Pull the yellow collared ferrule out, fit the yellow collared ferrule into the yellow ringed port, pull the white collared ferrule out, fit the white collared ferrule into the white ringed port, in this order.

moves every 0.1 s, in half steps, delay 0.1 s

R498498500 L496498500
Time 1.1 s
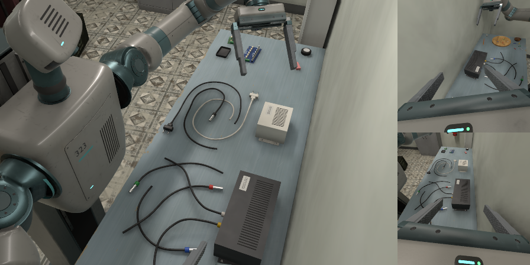C547 R522656314526564572592507461128e447667235 L551639435515560422402500481128e500651540

B496501500
B484504500
L494498502 B469508500
B456511500
B448514500
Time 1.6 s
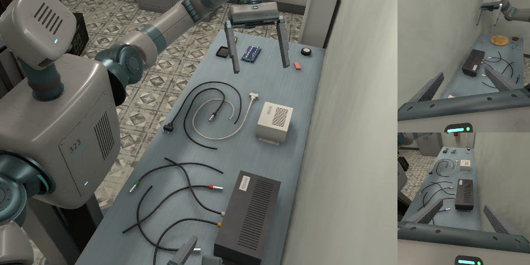C547 R513657320526564572592508461128e437667241 L541639441515560422402500481128e490652547

B445515500
B447514500
B453512500
B464509500
B478505500
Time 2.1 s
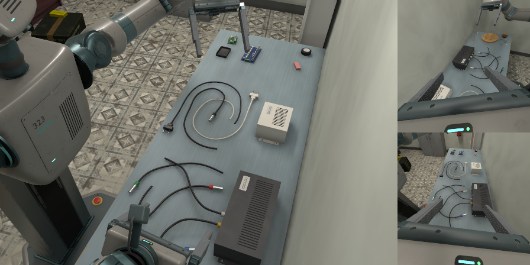C547 R491656335526565572592507461128e418667255 L520639457515560422402500481128e471651560

hold
hold
hold
hold
hold
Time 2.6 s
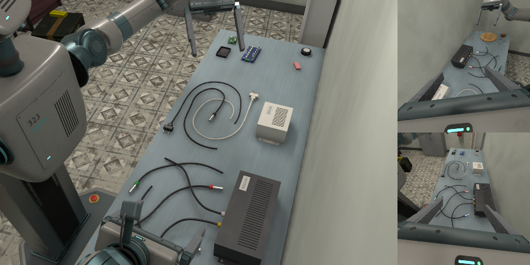C547 R489657337526564572592508461128e414667258 L518639458515560422402499481128e466651563

hold
hold
hold
hold
hold
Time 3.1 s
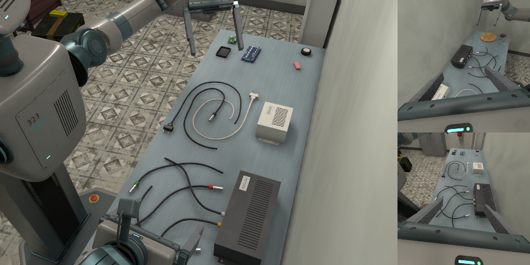C547 R489656337526564572592507461128e414667258 L517639458515560422402500481128e466651563

R504508506500508500492
R515518513498518502480
R527532521496530502500
R533536525496538502487
R535542526496544502500
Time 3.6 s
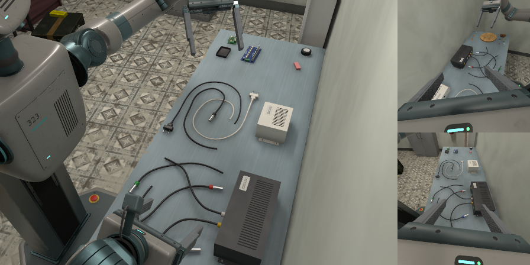C547 R493661340535566566585508447095e413668258 L517639458515560422402500481128e466651563

R533542529496544502488
R531544529496544502500
R529544529496544502487
R527544529498544502500
R525544529498544502488
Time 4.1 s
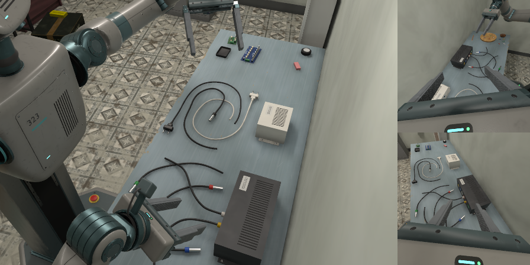C547 R500671347553569549562507422070e417670260 L517639458515560422402500481128e466651563

R523546527496544504500
R523544529496544504493
R521542527496544504500
R517542525496544502494
R513540523496544502500
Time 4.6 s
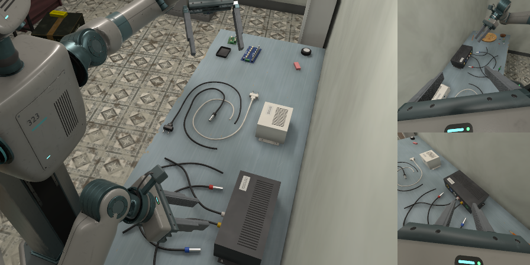C547 R505681352563572529535507407045e427674266 L517639458515560422402500481128e466651563

R511540524496544502494
R509540526496544502500
R509540526496544504494e577504563
R507540524494544504500e577486561
R505540524494544504494e577474563
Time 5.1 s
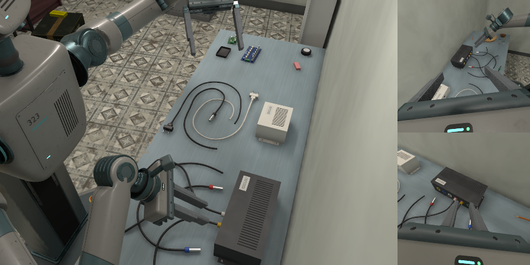C547 R508690358567574505503505400034e443679280 L517639458515560422402500481128e466651563

R503542526494544504500e575478567
R501540524496542504497e569476571
R499536522496538502500e559474560
R497530518496532502500e550460546
R496518510498520500500e533460531
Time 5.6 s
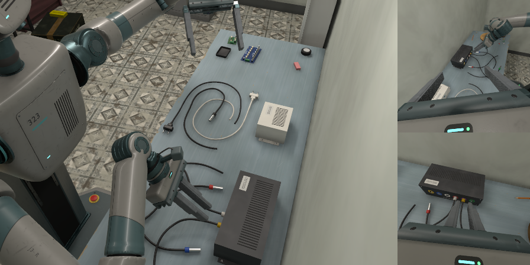C547 R509699363563575481471501404025e459673294 L517639459515560422402500481128e466651563

Re515478511
hold
hold
hold
hold
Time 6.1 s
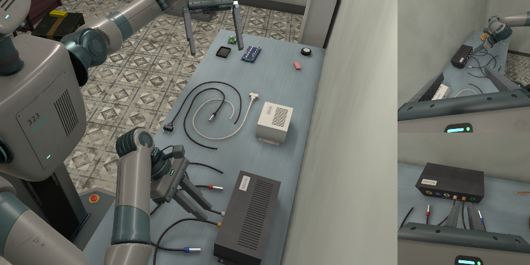C547 R509701364562575477465500406025e462669297 L517639458515560422402500481128e466651563

R498498500
R496498500
R496496500
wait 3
R504508496500500502500e500482492
R512520493e497472482
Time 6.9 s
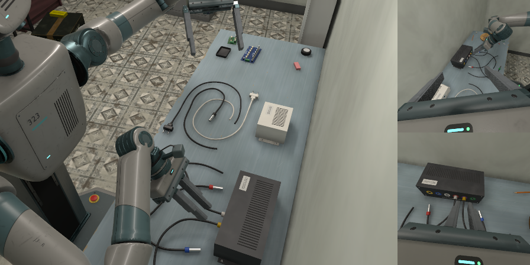C547 R509701365562575477465500406025e463668297 L517639458515560422402500481128e466651563

R521536487502500504500e493464476
R527544485502500506500e493468480
R525542485e493474482
R522534489502500504500e495480488
R516526493e498484492
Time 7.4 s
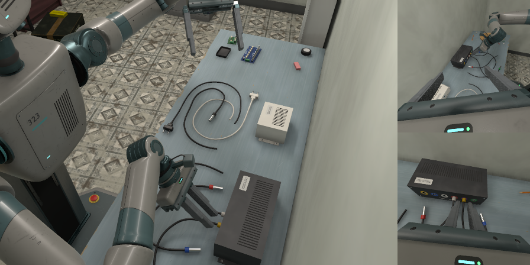C547 R514708362559577477465499406025e462662294 L517639458515560422402500481128e466651563

R512520495502500500500e500486496
R506510496
hold
hold
R498498498500500500475
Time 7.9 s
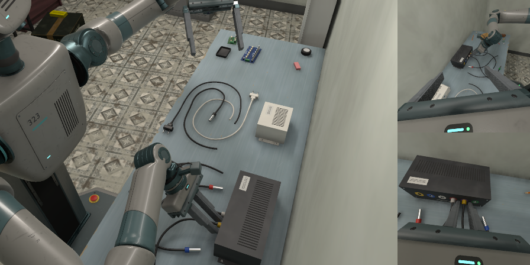C547 R517712361559578478465500406025e462659293 L517639458515560422402500481128e466651563

hold
hold
hold
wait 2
R494498500e502494500
R488498503e506482506
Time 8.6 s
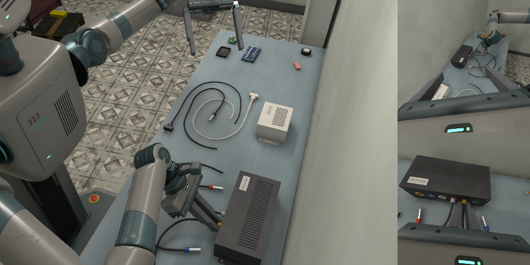C547 R517712361559578478465500406013e461659293 L517639458515560422402500481128e466651563

R480498507e508476506
R472498509e508474504
R468498511e508478506
R462498512e511476512
R461498514e513470511
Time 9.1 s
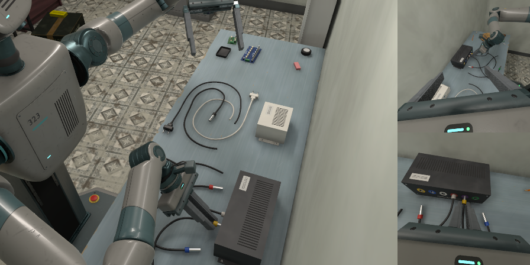C547 R512712363559577478465500406013e463654294 L517639458515560422402500481128e466651563

R463496514e513472511
R467480513e515456517
R475464519e519440521
R490452536e528438541
R506456556e537434560
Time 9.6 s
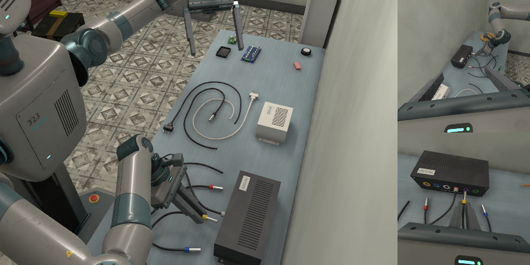C547 R506708367559577478465500406013e467644298 L517639458515560422402500481128e466651563

R521474573e543442578
R530492585e546466590
R530510585e542494588
R527520579
R525528571
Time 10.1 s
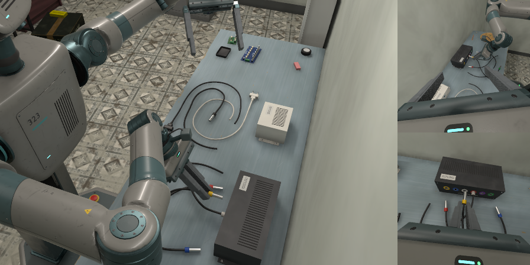C547 R512706385559578477465499406013e476637317 L517639459515560422402500481128e466651564

R525530567
R527528559
R528522545
R523514525
R518504505
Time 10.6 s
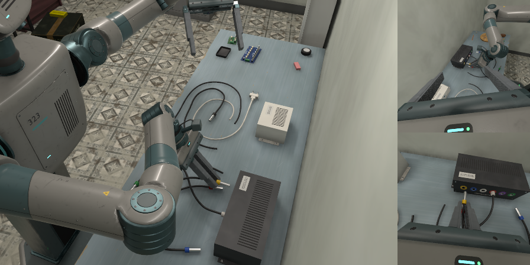C547 R518712397559578477465499406013e480643329 L517639459515560422402500481128e466651564

R514498495
R510496496
hold
hold
R498498498
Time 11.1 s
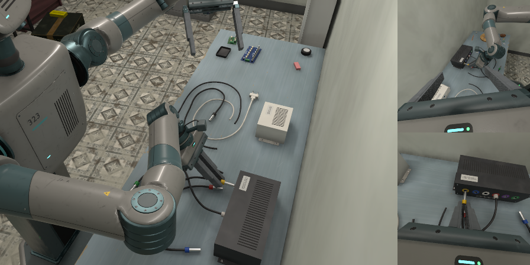C547 R520712397559578478465500406013e480643328 L517639459515560422402500481128e466651564

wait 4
R498498498
hold
hold
R500498498
R502498498
R504498496
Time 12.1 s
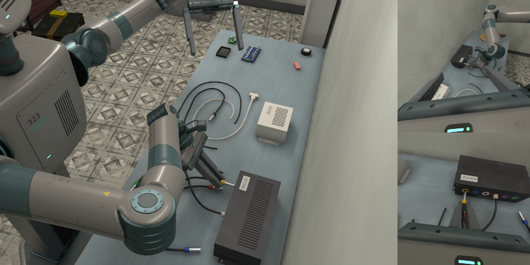C547 R520713396559578478465500406013e480643328 L517639458515560422402500481128e466651564

R506498496
R506498496
R506498496
hold
hold
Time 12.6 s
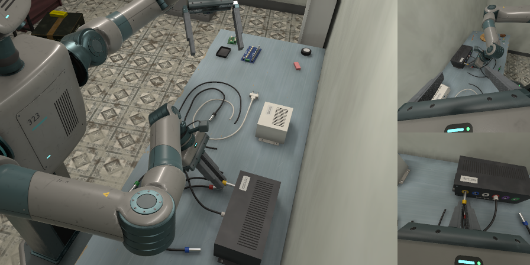C547 R521713396559578478465500406013e479643327 L517639459515560422402500481128e466651564

hold
R498498500
R492498502
hold
hold
R498498500
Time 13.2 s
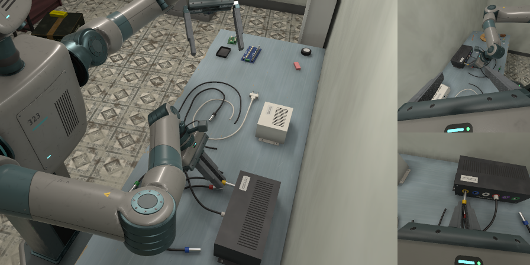C547 R521713396559578478465500406013e480643328 L517639458515560422402500481128e466651563

R502498498
R506498498
R508498496
hold
hold
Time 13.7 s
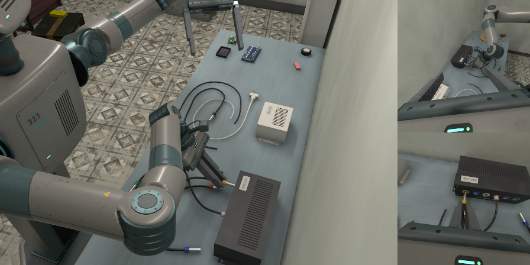C547 R521713396559578478465500406013e480643328 L517639459515560422402500481128e466651564

hold
R498498498
R492498500e502496504
R490498500e500496504
R492496500e502496504
R498496498e500496502
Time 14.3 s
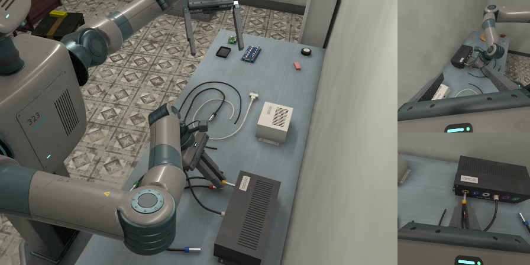C547 R521713396559578478465500406013e480643328 L517639458515560422402500481128e466651563

R504496498
R506498496
R506498496
hold
hold
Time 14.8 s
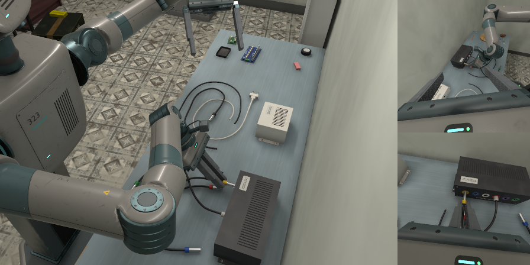C547 R522712396559578478465500406013e480642328 L517639458515560422402500481128e466651563

hold
R506498496
R516498491
R520498489
R520498489
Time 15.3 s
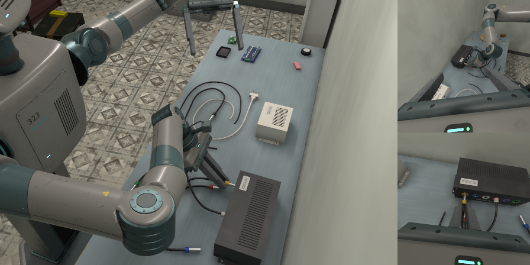C547 R524712395559578478465500406013e479642327 L517639459515560422402500481128e466651563

R520498491
R520498491
R518498491
R518498491
R516498491
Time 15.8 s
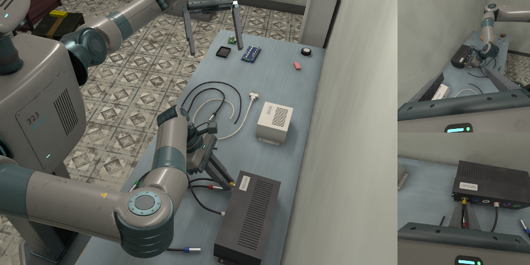C547 R527712394558578478465500406013e479642326 L517639459515560422402500481128e466651563

R510498494
R506498496
hold
R498498498
R494498500
hold
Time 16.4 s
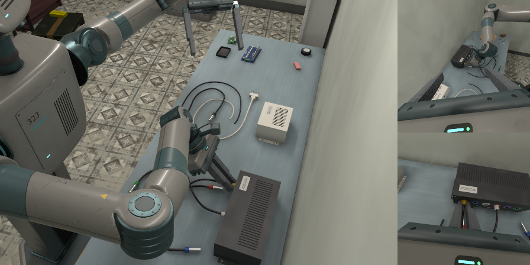C547 R529712393559578478465500406013e479642325 L517639459515560422402500481128e466651563

hold
hold
R494498500500500500512
hold
hold
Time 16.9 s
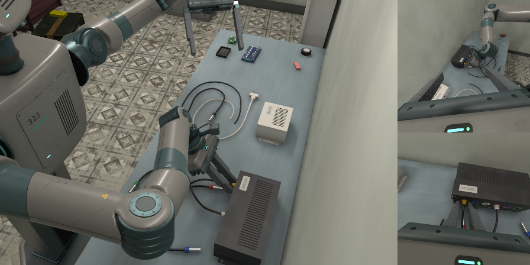C547 R528712393559577478465500406025e479642326 L517639458515560422402500481128e466651563

hold
R496496500
R492484500
R484470503
R472454497
R461448486
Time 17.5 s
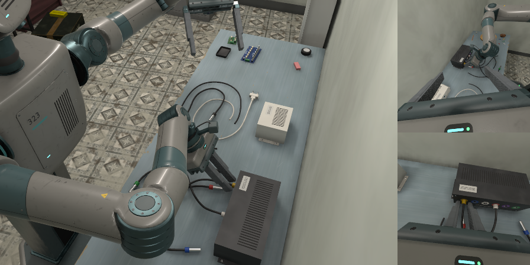C547 R527709394559578478465500406025e479640325 L517639458515560422402500481128e466651563

R454456454e482466453
R451472422500500498500
R452492404
R458504406498500498500
R469510423498500498500
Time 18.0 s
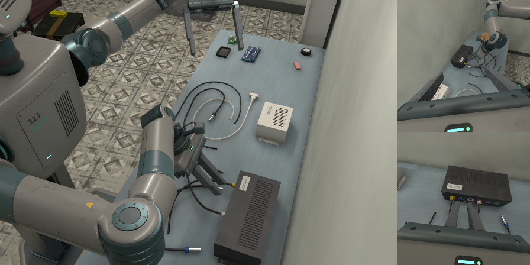C547 R518703381560577478465501406025e473636310 L517639458515560422402500481128e466651564

R480510445e476502457
R489506468
hold
hold
hold
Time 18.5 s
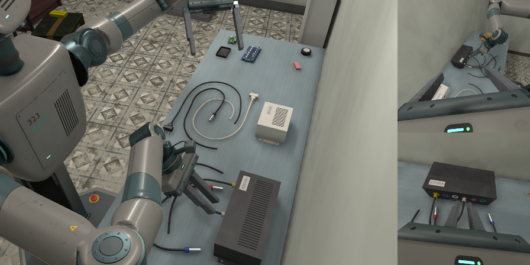C547 R514705371561576478466500406025e469636303 L517639458515560422402500481128e466651563

R506510496
R514520493500502502500
R520530491
R520528491
R516526491
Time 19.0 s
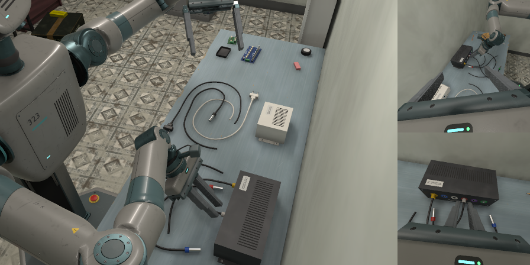C547 R518709370560577477465500407025e469639303 L517639458515560422402500481128e466651563

R512522491
R508514494
hold
hold
R498498500500500500475
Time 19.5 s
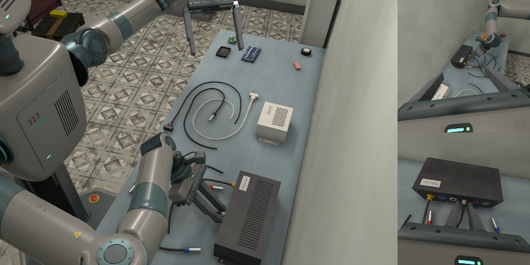C547 R520712369560577477465500406025e469641303 L517639458515560422402500481128e466651563

hold
hold
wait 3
R492498500
R486498503
R478498507
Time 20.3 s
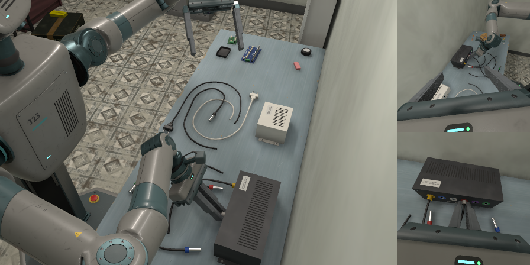C547 R520713369560577477465500406013e469641303 L517639458515560422402500481128e466651563

R472498509
R468498509
R464498512e504500506
R462498512e506498510
R463496516e509502514
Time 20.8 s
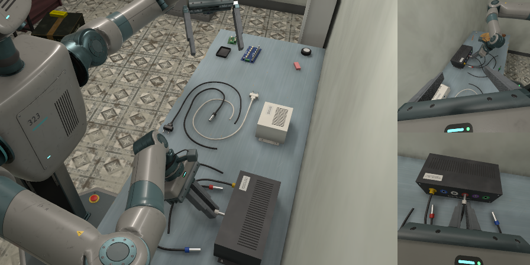C547 R513713372560577477465500406013e470642304 L517639458515560422402500481128e466650564

R471494529e517502531
R482496543e522506539
R500498546e524500545
R514502539
R521500523
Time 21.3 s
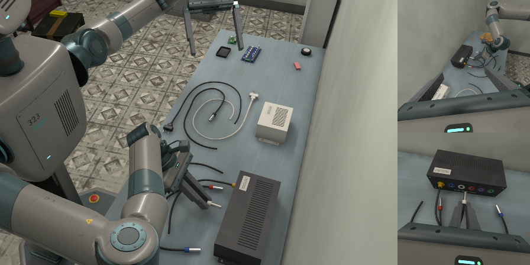C547 R511712380559577477465499406013e474642313 L517639459515560422402500481128e466651563

R518500507502500500500
R514498497
R510498494
hold
hold
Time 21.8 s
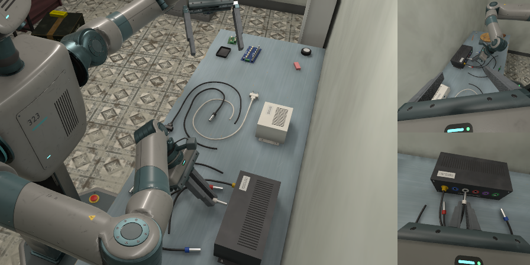C547 R514712380559577477465500406013e474642313 L517639458515560422402500481128e466651563

hold
R500498498
R504498498
R506498496
R506498496
R506498496
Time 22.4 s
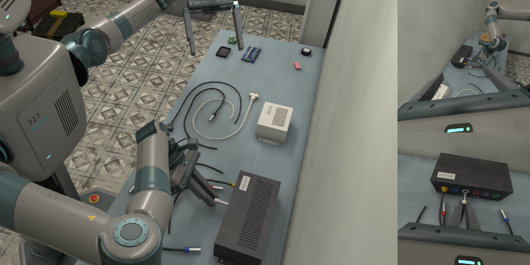C547 R515712380559577477465500407013e474642312 L517639458515560422402500481128e466651563

R504498496
R502498498
hold
hold
hold
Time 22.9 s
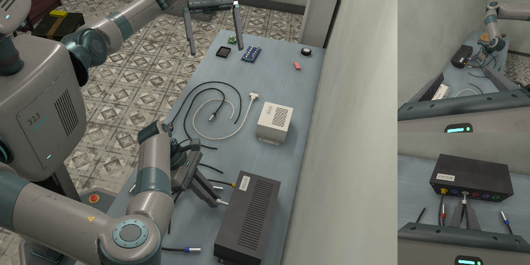C547 R517712380559577477465500406013e474642312 L517639458515560422402500481128e466651563

R506498496
R514498491
R520498491
R520498491
R520498491
R518498491
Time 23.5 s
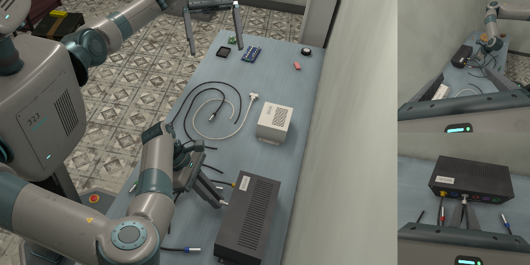C547 R520712378559577477465500407013e473642311 L517639458515560422402500481128e466651563

R516498491
R518498491
R516498491
R512498493
hold
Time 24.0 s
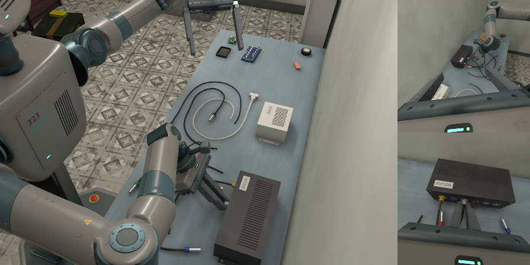C547 R523713377559578478465500406013e473642310 L517639458515560422402500481128e466651563

hold
R498498500
R494498500
hold
hold
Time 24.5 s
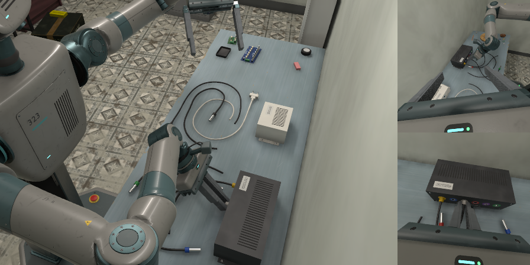C547 R523713377559577477465500406013e473642310 L517639458515560422402500481128e466651563

hold
R494498500500500500512
hold
hold
hold
R498496500
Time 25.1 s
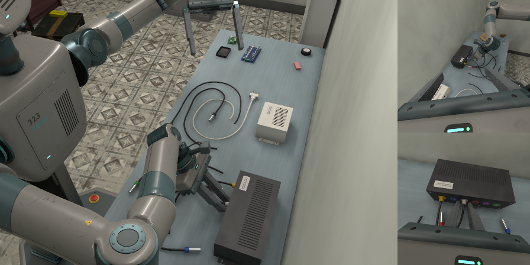C547 R523712377559577477465500406025e473642310 L517639458515560422402500481128e466651563

R492486502
R484472505e502478508
R474454509e502466508
R468438511500500498526e500456506
R461422514 Le500498500
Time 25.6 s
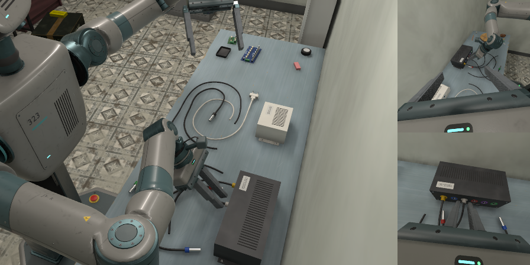C547 R520707379560577477465500406029e473639311 L517639458515560422402500481128e466651563

R457410514498500496535
R457398516498500494500e495400522
R457402514498500494511e491396526
R464418510498500494500e489412522
R472442507e491438518
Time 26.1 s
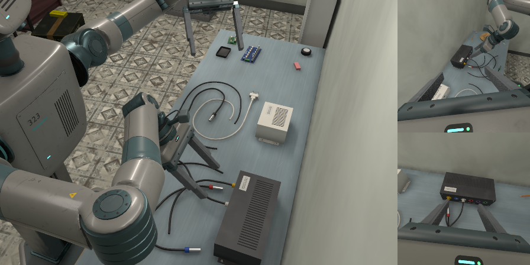C547 R511687382563574477465500406090e472622314 L517639459515560422402500481128e466651563

R486470503498500498500e495460512
R494486500
hold
hold
hold
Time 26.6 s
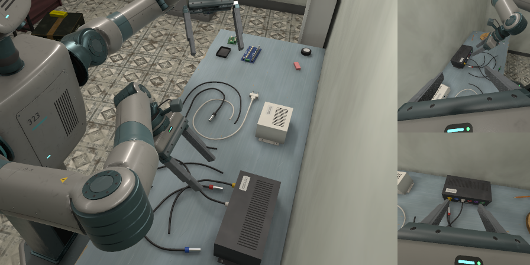C547 R509682383563573476465500406090e471613316 L517639458515560422402500481128e466651563

hold
hold
hold
hold
hold
